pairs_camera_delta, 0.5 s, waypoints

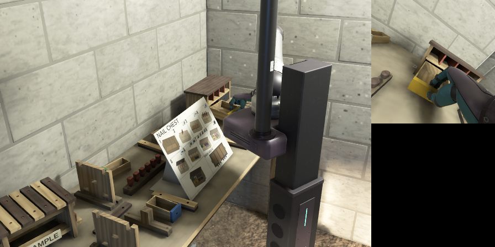R 258 -66 2113, -36 79 50, -77 -55 31, 5, tips 15 36 124, 22 56 126, 6 56 125, -10 43 56, -22 42 51. Base. Camera 930, -3 -90 -43

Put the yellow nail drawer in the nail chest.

position x=-8 y=-4 z=-2 rotation rx=-1.4 ry=-0.7 rz=-3.3 grip=-5 thumb thumb_x=+2 thumb_y=+19 thumb_z=-7 index index_x=-2 index_y=-14 index_z=-5 middle middle_x=-1 middle_y=-10 middle_z=-5 ring ring_x=+0 ring_y=+0 ring_z=+0 little little_x=+0 little_y=+0 little_z=+0 | base forward=+0 left=+0 turn_left=+0.0
